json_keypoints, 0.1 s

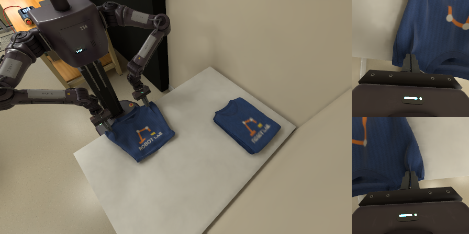R 445 -151 38, 44 0 -90, -3 -100 -2, 3. L 443 135 37, 44 0 -90, 4 -100 2, 2. Base. Camera 1080 -161 942, -41 35 -84, 66 76 0
{"right": {"points": [392.4, -151.0, 146.0, 445.8, -139.1, 38.5, 445.0, -162.4, 38.1]}, "left": {"points": [389.7, 135.1, 145.0, 443.1, 124.4, 37.5, 442.3, 146.4, 37.2]}, "base": [0.0, 0.0, 0.000]}

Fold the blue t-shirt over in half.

{"right": {"points": [401.9, -148.4, 164.8, 452.6, -137.9, 56.1, 451.3, -159.2, 55.5]}, "left": {"points": [399.5, 133.0, 164.1, 449.9, 124.0, 55.1, 448.4, 143.9, 54.6]}}
